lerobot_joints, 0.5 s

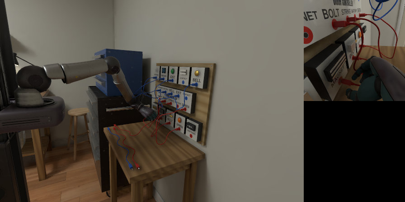R joints -13 79 24 62 80 -73 5, 731 118 83, 70 -10 -71, -1 -99 14, 12, tips 16 28 125, 15 66 125, 7 44 74, -10 41 66, -21 39 60. Torso joints 729. Base. Camera 200 -785 456, 46 86 -23, 89 -46 4
{"j1.pos": -13.1, "j2.pos": 78.9, "j3.pos": 24.0, "j4.pos": 62.1, "j5.pos": 80.0, "j6.pos": -73.0, "j7.pos": 4.5, "grip.pos": 13, "thumb_x.pos": 15.8, "thumb_y.pos": 27.6, "thumb_z.pos": 124.6, "index_x.pos": 15.1, "index_y.pos": 65.6, "index_z.pos": 125.1, "middle_x.pos": 6.6, "middle_y.pos": 43.9, "middle_z.pos": 73.7, "ring_x.pos": -9.8, "ring_y.pos": 40.6, "ring_z.pos": 65.7, "little_x.pos": -21.4, "little_y.pos": 38.7, "little_z.pos": 59.7, "t1.pos": 728.9, "forward.pos": 0.0, "left.pos": 0.0, "turn_left.pos": 0.0}

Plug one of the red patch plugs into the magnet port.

{"j1.pos": -12.8, "j2.pos": 78.4, "j3.pos": 23.9, "j4.pos": 63.5, "j5.pos": 79.6, "j6.pos": -72.5, "j7.pos": 4.9, "grip.pos": 4, "thumb_x.pos": 15.2, "thumb_y.pos": 33.4, "thumb_z.pos": 124.5, "index_x.pos": 15.3, "index_y.pos": 60.8, "index_z.pos": 125.2, "middle_x.pos": 6.6, "middle_y.pos": 44.0, "middle_z.pos": 73.8, "ring_x.pos": -9.9, "ring_y.pos": 40.8, "ring_z.pos": 65.3, "little_x.pos": -20.9, "little_y.pos": 38.7, "little_z.pos": 59.2, "t1.pos": 728.9, "forward.pos": -0.3, "left.pos": -0.1, "turn_left.pos": 0.0}
